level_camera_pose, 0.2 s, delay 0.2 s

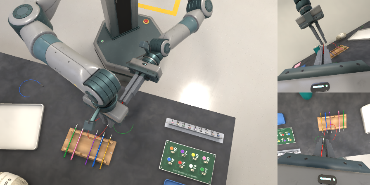R -106 753 175, -7 99 -10, -85 0 52, 14. L -52 761 258, -52 0 -85, -81 32 50, 4. Camera 1775, 0 94 35, 100 0 0
R474688294493599490415500552014 L487690315448500415419532550004

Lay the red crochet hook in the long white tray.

R476688298484595474415500552014 L487690314448500415417479551000
